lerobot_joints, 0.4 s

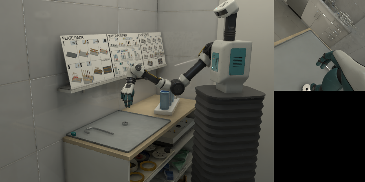R joints 38 6 83 39 -100 -52, 567 -176 159, 0 1 -100, 46 89 1, 49, tips 15 15 124, 24 79 126, 6 79 126, -10 40 66, -22 39 59. Torso joints 425. Base. Camera 780 1478 654, -15 -96 -24, -99 16 0
{"j1.pos": 38.1, "j2.pos": 5.9, "j3.pos": 82.7, "j4.pos": 38.7, "j5.pos": -99.6, "j6.pos": -51.5, "grip.pos": 51, "thumb_x.pos": 15.0, "thumb_y.pos": 14.6, "thumb_z.pos": 124.2, "index_x.pos": 24.2, "index_y.pos": 78.8, "index_z.pos": 125.8, "middle_x.pos": 6.1, "middle_y.pos": 79.0, "middle_z.pos": 125.6, "ring_x.pos": -9.9, "ring_y.pos": 40.1, "ring_z.pos": 65.7, "little_x.pos": -21.5, "little_y.pos": 39.3, "little_z.pos": 59.0, "t1.pos": 424.6, "forward.pos": 0.0, "left.pos": 0.0, "turn_left.pos": 0.0}

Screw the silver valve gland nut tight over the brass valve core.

{"j1.pos": 39.5, "j2.pos": 7.1, "j3.pos": 64.0, "j4.pos": 37.3, "j5.pos": -84.7, "j6.pos": -59.0, "grip.pos": 51, "thumb_x.pos": 15.0, "thumb_y.pos": 14.6, "thumb_z.pos": 124.2, "index_x.pos": 24.1, "index_y.pos": 78.9, "index_z.pos": 125.7, "middle_x.pos": 6.1, "middle_y.pos": 79.3, "middle_z.pos": 125.5, "ring_x.pos": -9.9, "ring_y.pos": 40.2, "ring_z.pos": 65.3, "little_x.pos": -20.9, "little_y.pos": 39.4, "little_z.pos": 58.6, "t1.pos": 424.7, "forward.pos": 0.0, "left.pos": 0.0, "turn_left.pos": 0.0}
